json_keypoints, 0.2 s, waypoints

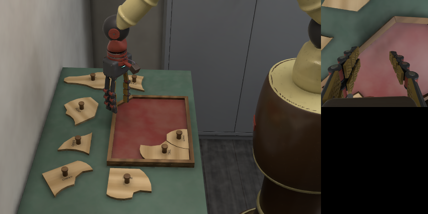R 675 25 95, -1 0 -100, -54 -84 0, 60. Base. Camera 421 1281 1017, 7 -80 -59, -99 -11 4
{"arm": {"points": [676.5, 24.4, 215.0, 696.2, 58.4, 94.8, 653.5, -8.8, 95.2]}, "base": [0.0, 0.0, 0.000]}

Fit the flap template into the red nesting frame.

{"arm": {"points": [737.5, 2.8, 213.8, 755.0, 39.0, 94.0, 719.0, -32.1, 93.7]}, "base": [0.2, -0.2, 0.000]}
